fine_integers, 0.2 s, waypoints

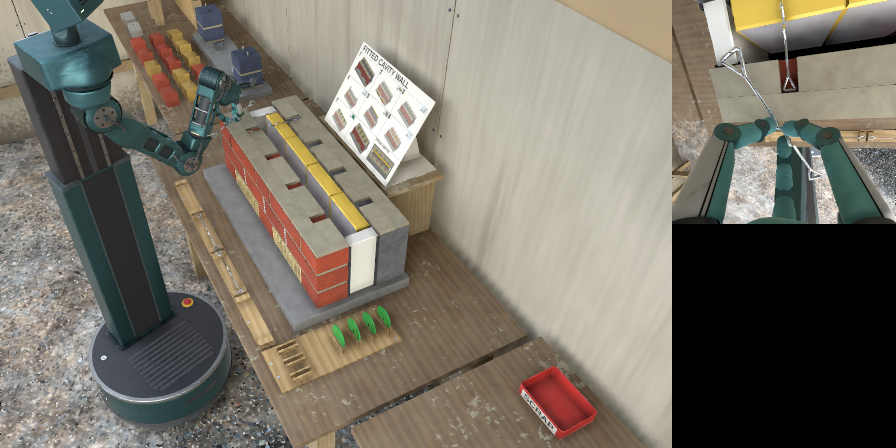R 44 451 1092, -9 19 -98, 58 -79 -21, 10, tips 0 -17 152, 6 4 151, -14 8 152. Base. Camera 1514 -551 2245, -51 52 -68, 71 70 0
4432,45132,109176,-27854,-9055,463,1037,0,-1674,15231,610,352,15141,-1444,833,15241,0,0,0

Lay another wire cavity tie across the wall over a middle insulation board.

9815,47046,109493,-28341,-7641,546,843,0,-1278,15065,-1066,-655,13937,-1020,599,15047,7,0,3
